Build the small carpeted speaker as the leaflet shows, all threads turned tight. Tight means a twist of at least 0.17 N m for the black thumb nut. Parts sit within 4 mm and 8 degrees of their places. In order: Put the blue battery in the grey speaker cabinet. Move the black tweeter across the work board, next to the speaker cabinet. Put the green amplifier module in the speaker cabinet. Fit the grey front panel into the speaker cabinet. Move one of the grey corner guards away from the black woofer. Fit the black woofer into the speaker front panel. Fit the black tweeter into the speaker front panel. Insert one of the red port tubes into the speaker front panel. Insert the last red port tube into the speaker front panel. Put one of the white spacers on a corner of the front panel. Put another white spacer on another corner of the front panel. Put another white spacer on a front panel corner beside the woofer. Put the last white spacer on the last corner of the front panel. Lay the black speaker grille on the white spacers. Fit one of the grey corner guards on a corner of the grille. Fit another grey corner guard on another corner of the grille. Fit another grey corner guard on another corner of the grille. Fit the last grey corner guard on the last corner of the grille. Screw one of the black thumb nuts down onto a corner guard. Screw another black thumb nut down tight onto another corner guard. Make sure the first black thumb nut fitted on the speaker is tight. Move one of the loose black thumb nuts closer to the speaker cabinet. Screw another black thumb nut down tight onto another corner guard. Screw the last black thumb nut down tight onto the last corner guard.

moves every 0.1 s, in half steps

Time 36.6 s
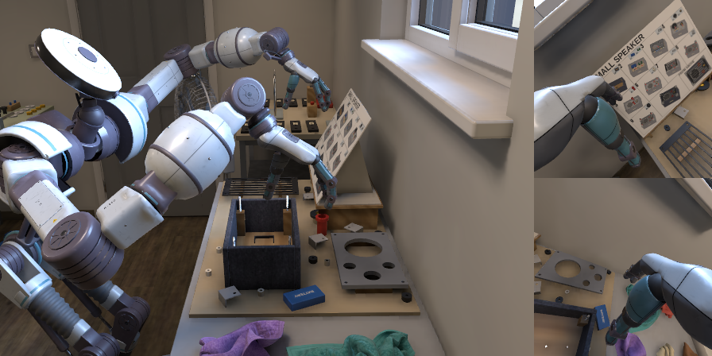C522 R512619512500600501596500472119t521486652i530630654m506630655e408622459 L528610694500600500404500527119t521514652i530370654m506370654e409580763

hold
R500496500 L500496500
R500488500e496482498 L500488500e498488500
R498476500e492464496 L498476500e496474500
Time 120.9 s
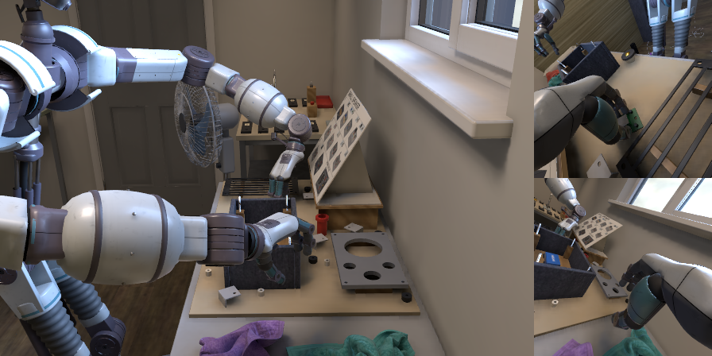C522 R507641478532588534560453565062t521517653i534599654m509600655e377574398 L505679643500600500541500591024t522464653i534418654m509421654e431575706

Lt500496500i500504500m500505500
Lt500501500i500504500m499500500
Li500505500
Li500505500m500499499
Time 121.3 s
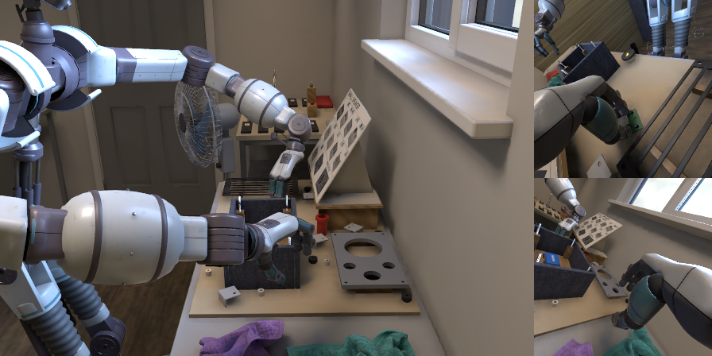C522 R507641478532588534560453565062t521517653i534599654m509600655e377574398 L505679643500600500541500591023t522465654i534422655m508421655e431575706

Li500505500
L500496500t500497500i500501500m500501500
L500470500t501491498i499502499m500504499
L500438498500496500500t501485496i499505498m500506498
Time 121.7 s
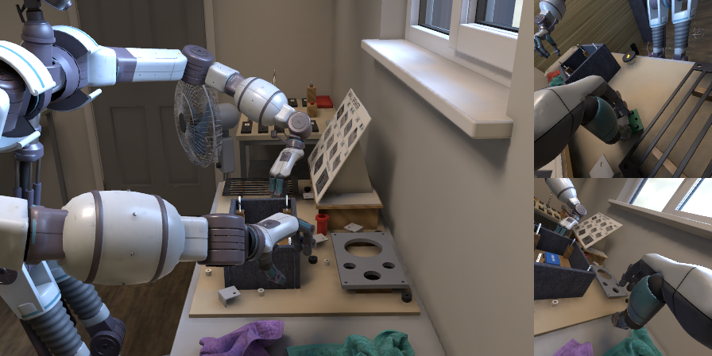C522 R507641478532588534560453565062t521517653i534599654m509600655e377574398 L505675643500600500541500591020t522464653i534423655m509422654e430574706

L499408487500484500500t501484495i499507497m500507497e479454526
L495398472500472500500t501489497i499506498m500505498e472446530
L490400448500462500500t501488497i499507498m499506498e470448530
L489408427500454500500t501486496e473452524
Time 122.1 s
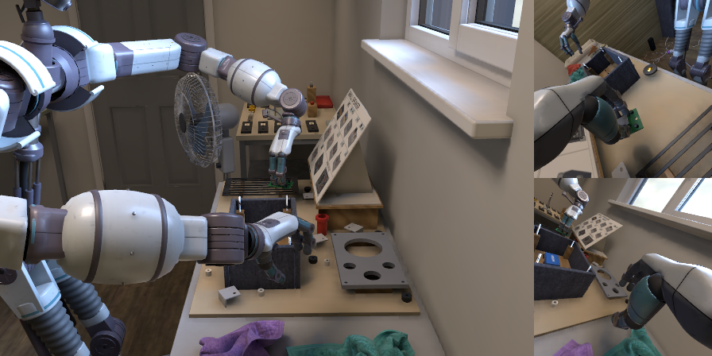C522 R507641478532588534560453565062t521517653i534599654m509600655e377574398 L504654635500600501519499598019t522463653i534424655m509422654e425564712

L487426410500448500500t501484496i499508498m499507498e482456516
L488438400498446500500e490456508
L486452400498446500500e499454498
L485464403498448500500e509450490
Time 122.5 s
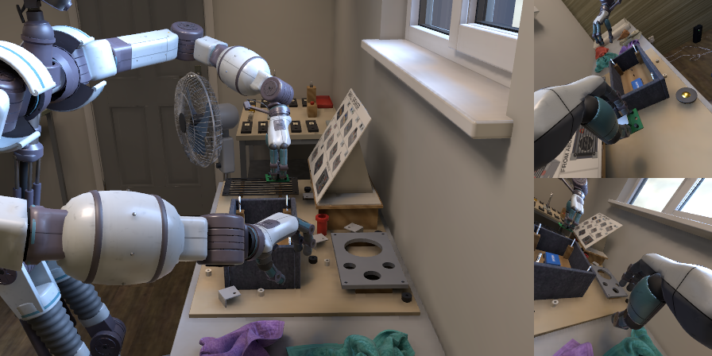C522 R507641478532588534560453565062t521517653i534599654m509600655e377574398 L502642615499600502480498598019t522462653i534424655m509422654e423554714

L485474412496452499500e515446481
L486486422498458500500
L492486432499462498500
L489492435499464498500e526464471
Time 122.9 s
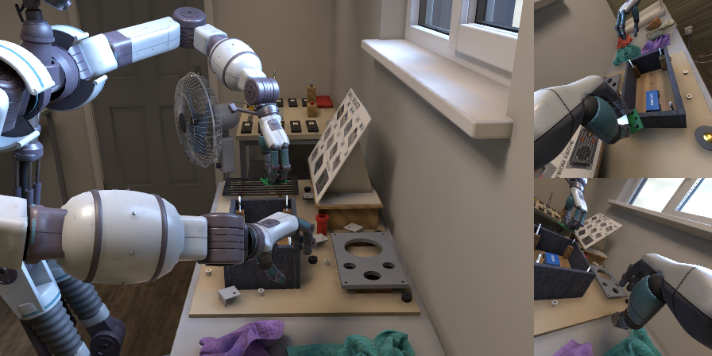C522 R507641478532588534560453565062t521517653i534599654m509600655e377573398 L499638599499600501451499587019t522462653i534424655m509422654e428542708

L489496436498464500500e530496472
L490496434500464500500e530526479
L490496432500464500500e532550479
L490498425500460498500e538572470
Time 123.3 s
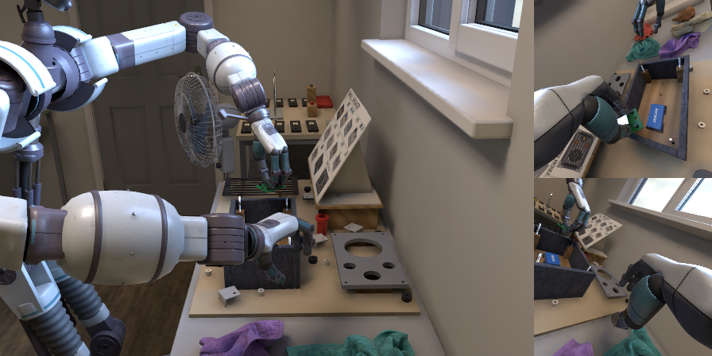C522 R507641478532588534560453565062t521517653i534599654m509600655e377574398 L497637585499600501430499572019t522462653i534424655m509422654e434546703

L489502413499452498500e551576453
L488506400499446498500
L485514387500444500500
L482520380500446498500e588536371
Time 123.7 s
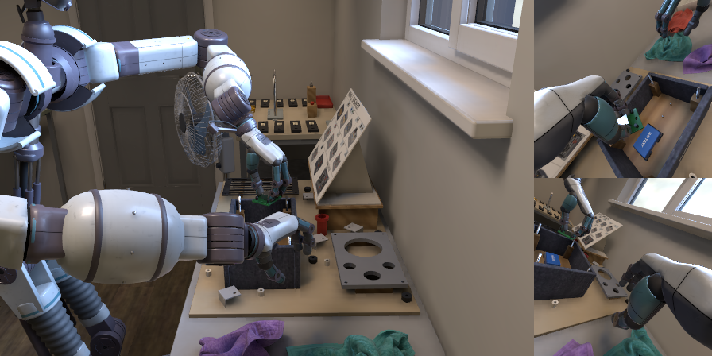C522 R507641478532588534560453565062t521517653i534599654m509600655e377574398 L495639563499600500408499540019t522462653i534424655m509422654e448558688

L482530382500448498500e583538358
L482542388500452498500e572544353
L485558403502458500500e555554363
L486574422502466500500e535562383
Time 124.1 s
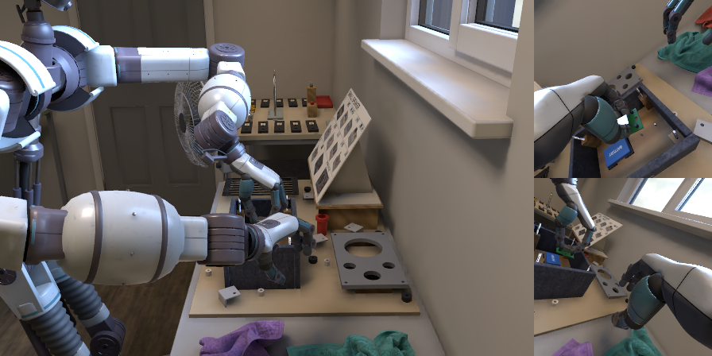C522 R507641478532588534560453565062t521517653i534599654m509600655e377574398 L492649541499600500400499508019t522462653i534424655m509422654e462568660

L491592454500478500500e517564424
L494598482e503562462
L498584500e498550485
L499558504500500498500e496534493
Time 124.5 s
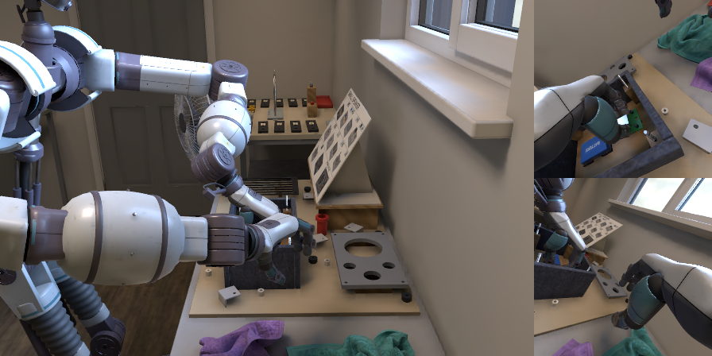C522 R507641478532588534560453565062t521517653i534599654m509600655e377574398 L491667537499600500400499501019t522462653i534424655m509422654e464580649

L499530504
L498514500t501487497m500506498
L500504500t501490497i499506498m500505498
hold
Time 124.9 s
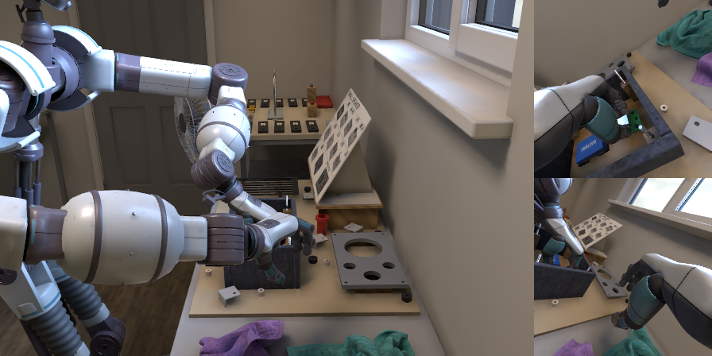C522 R507641478532588534560453565062t521517653i534599654m509600655e377574398 L491670537500600500400500501019t522463653i534424655m509422654e464582648

hold
hold
L502504499501490502500
L503508495501482502500
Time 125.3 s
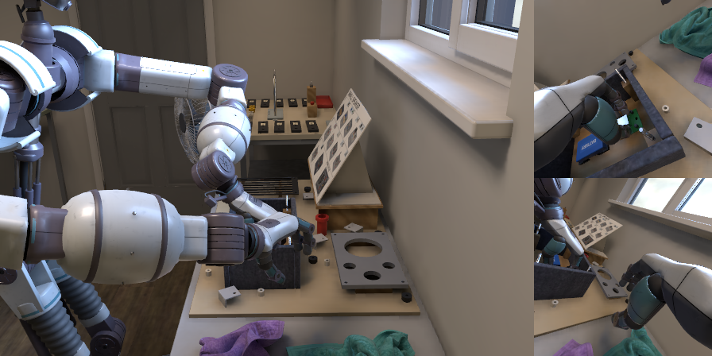C522 R507641478532588534560453565062t521517653i534599654m509600655e377574398 L491670538499600500400499497019t521463653i534424655m509423654e464583648

L501510494502486500500t501488497
L502508499t501489497
L502506500
L500506502
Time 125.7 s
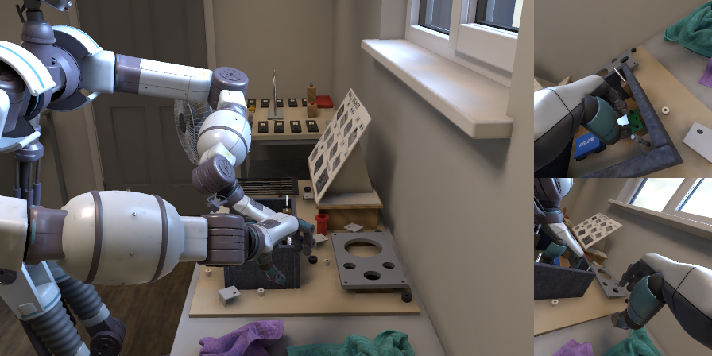C522 R507641478532588534560453565062t521517653i534599654m509600655e377574398 L492672537499600501400499492019t521463653i534424655m509423654e464585645

L498506501
L500508500
hold
Lt502487497i499506498
L500506500t502485497i499507498
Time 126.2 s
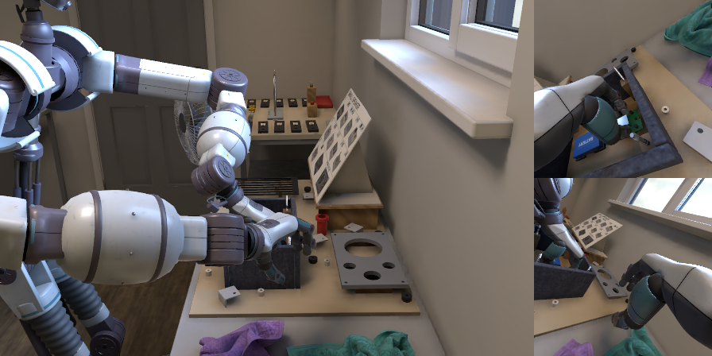C522 R507641478532588534560453565062t521517653i534599654m509600655e377574398 L491672537499600501400499492019t521463653i534424654m509423654e464586645

Lt502484496m500506498
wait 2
L500500500
L500496500e502492500
L502496500498504500500e500490506
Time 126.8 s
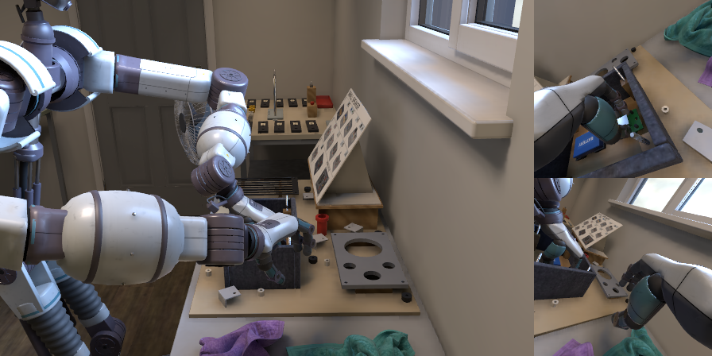C522 R507641478532588534560453565062t521517653i534599654m509600655e377574398 L491672537499600501400499492019t522463653i534424654m509423654e464585645

L504498501496506499500t501489497i499505498m499504499
L502502500
L500504500
L500506500
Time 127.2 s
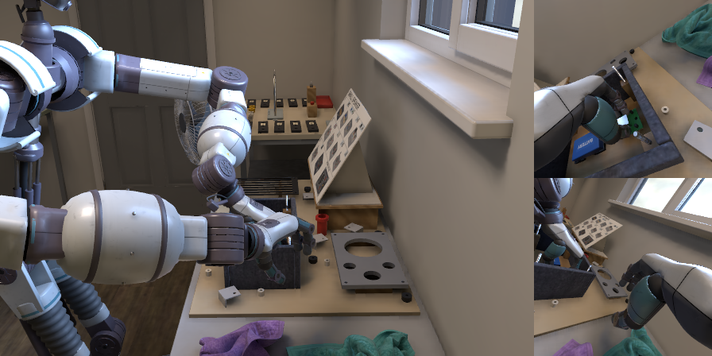C522 R507641478532588534560453565062t521517653i534599654m509600655e377574398 L492672537500600500400500495019t522463653i533424654m509422654e464585646

L500508500
hold
hold
hold
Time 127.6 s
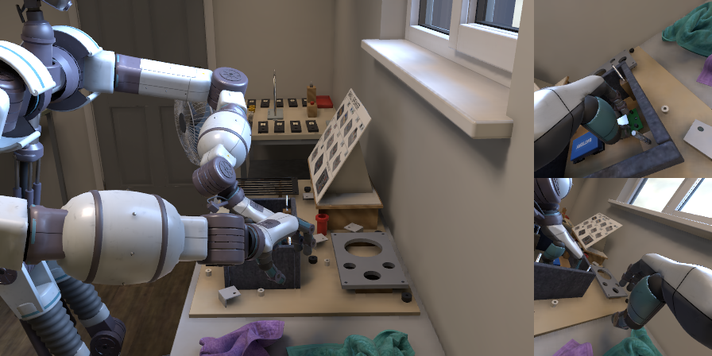C522 R507641478532588534560453565062t521517653i534599654m509600655e377574398 L492673537499600500400499495019t522463653i533424654m509422654e464585646

L500510500
L500520500
hold
L500504500
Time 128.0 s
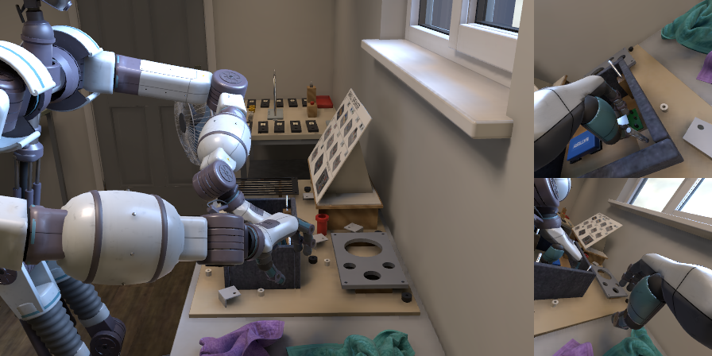C522 R507641478532588534560453565062t521517653i534599654m509600655e377574398 L492676537500600500400500495019t522463653i533424654m509423654e463587646

L500502502
hold
Lt501492498i500504499m500503499
Lt500497500i500501500m500501500
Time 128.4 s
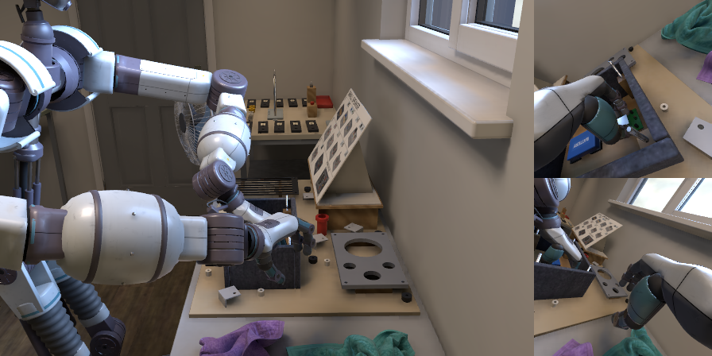C522 R507641478532588534560453565062t521517653i534599654m509600655e377574398 L492676537500600500400500495020t522463653i534423654m509423654e463587646

Lt500501500i500499500m500499500
hold
Lt500501500i500499500m500499500
Li500499500m500499500
Lt500503500i500497500m500496500
Lt500505500i500492500m500493501
Lt500504500i500492500m500492501
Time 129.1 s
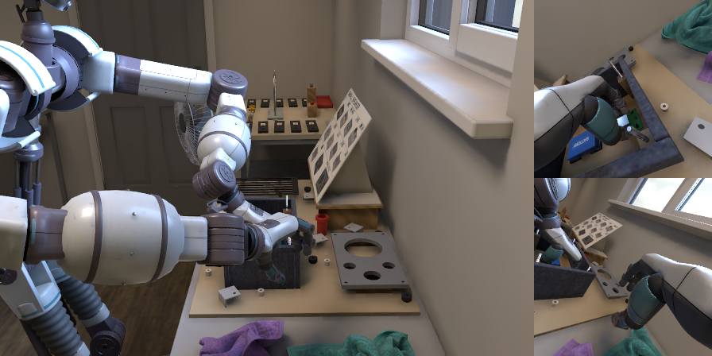C522 R507641478532588534560453565062t521517653i534599654m509600655e377574398 L492676537500600500400499495028t521467653i534419654m509418654e463587646

Lt500502500
L500498500i500498500m500498500
L500484500i500501500
L500468500e505476503
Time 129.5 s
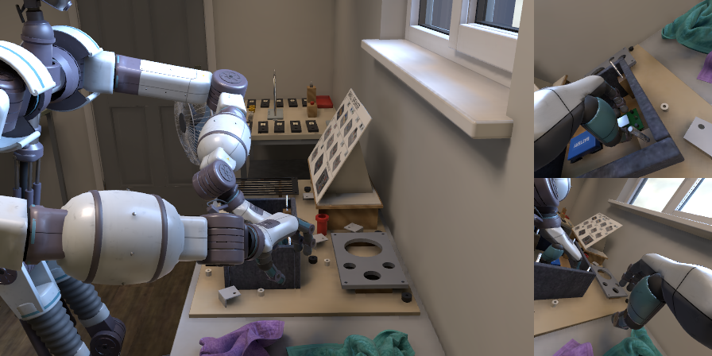C522 R507641478532588534560453565062t521517653i534599654m509600655e377574398 L492675537499600500400499495035t521469653i534414654m509413655e463587646

L502456499m500501500
L502456500
L500470500
L500486500
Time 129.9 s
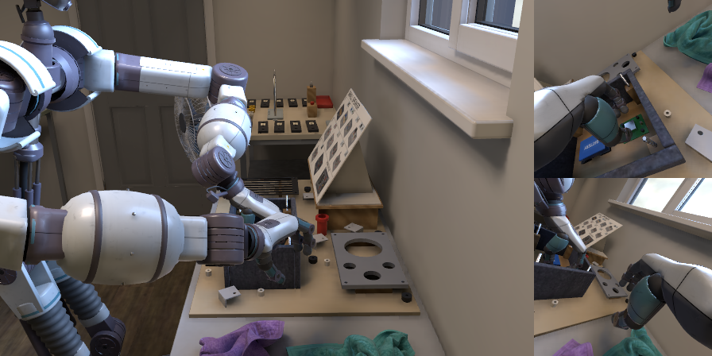C522 R507641478532588534560453565062t521517653i534599654m509600655e377574398 L492666537500600499400500495034t521470653i534415654m509414655e464582648

hold
hold
hold
R521508522497494503500t500496500i500503500m500503500 L502472517500512500500
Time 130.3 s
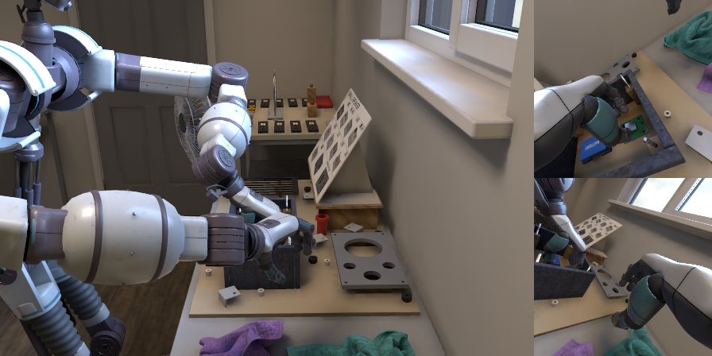C522 R507641478532588534560453565062t521517653i534599654m509600655e377574398 L492666537499600500400499496034t521470653i534415654m509414655e464582648

R546518547495488505500t500493500i500507500m500507500 L507444539500526500500e490446565
R569524573490480508500t500490500i500510500m500510500 L517424566500538500500e476424603
R580532584484472513500t500492500i500508500m500508500 L518420585500548500500e460420626
R586530592478466513500 L519422599498554500500e442424642
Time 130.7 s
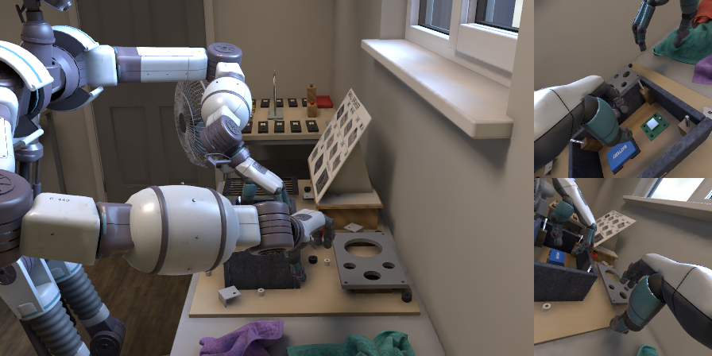C522 R521647493520593531550463578082t521507653i534609654m509610655e398579406 L494650551500600500403500526034t521470653i534415654m509414655e460568666

R587530590476464513500 L521428606497556497500e425432644
R583530589475462510500 L520442612495552495500e414446639
R582528586475462508500 L519452614494546492500e406456629
R578532585475464508500 L520468618492540492500
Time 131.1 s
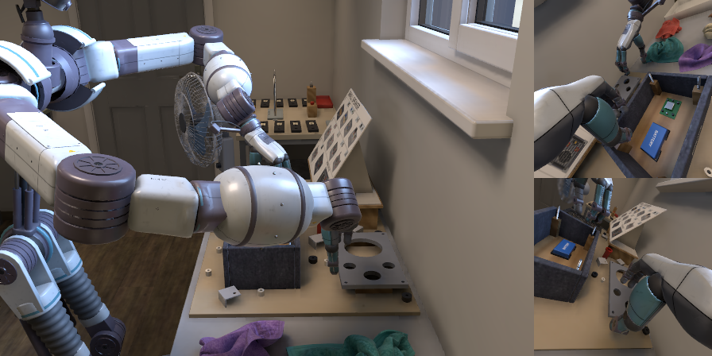C522 R538654511505598518528481594084t521506653i534610654m509610655e429581427 L498639574505600497419506558034t521470653i534415654m509414655e443556694

R578526583476466506500 L522474619488534489500
R574528582477470502500 L522486621487526486500e397490598
R575528580479472501500 L521496625483520484500e396496587
R560524566484480500500 L518500618482514483500
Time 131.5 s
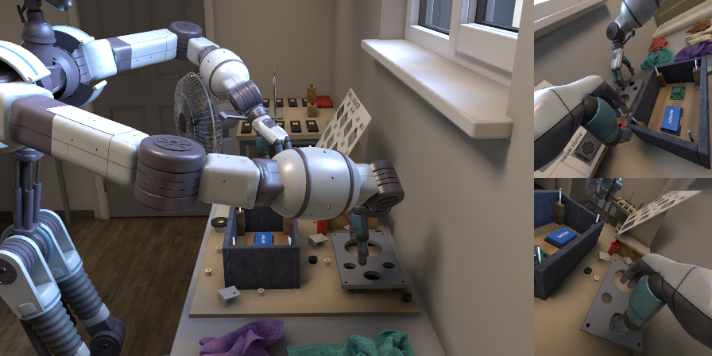C522 R554660528500600504506496600084t521506653i534610654m509610655e452583458 L503636599515598485432521571034t521470653i534415654m509414655e422554715

R542514547490488500500 L517506607481510485500
R528512528492494498500 L514510594483506485500
R517508513496496499500 L512510575486504488500
R507504504 L510510558490502491500e457518524
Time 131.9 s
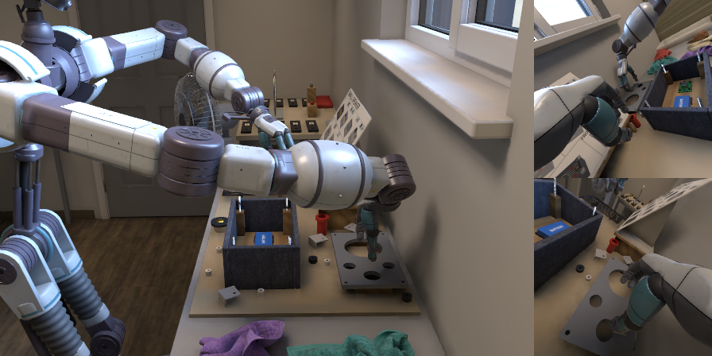C522 R559662534499600500501500600084t521506653i534610654m509610655e460584475 L506637617523593473438536570034t521470653i534415654m509414655e406554725

R504502501 L511512548492500492500
L508516549492500492500
R501498502 L508512551492500492500e452560521
L506512551491500494500e457550516
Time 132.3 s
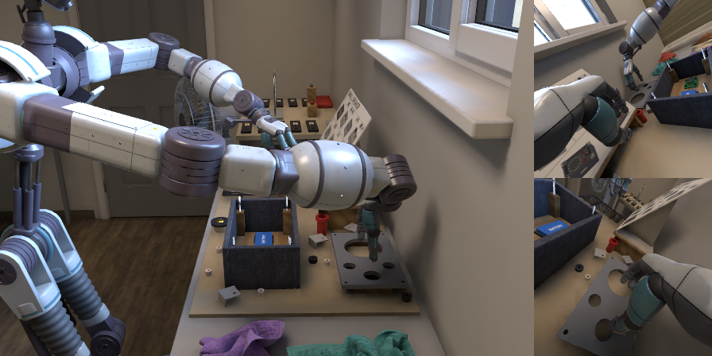C522 R559662534500600500501500600084t521506653i534610654m509610655e460584475 L508640627528590468440543568034t521470653i534415654m509414655e397564729

L507512545491500494500e464544512
L507510531495500495500
hold
hold
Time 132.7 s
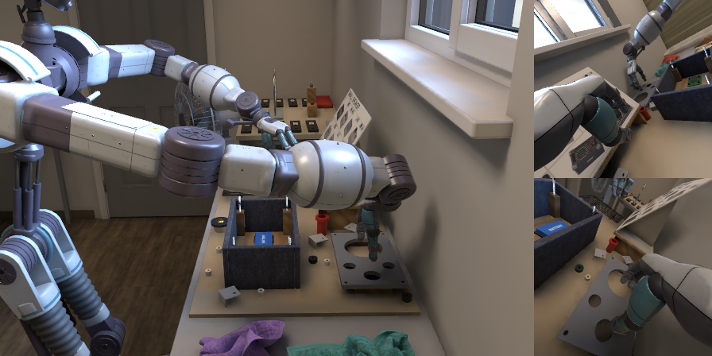C522 R559662534500600500501500600084t521506653i534610654m509610655e460584475 L509641633531588465442547566034t521470653i534415654m509414655e392571731

hold
hold
hold
R500518500e500502506
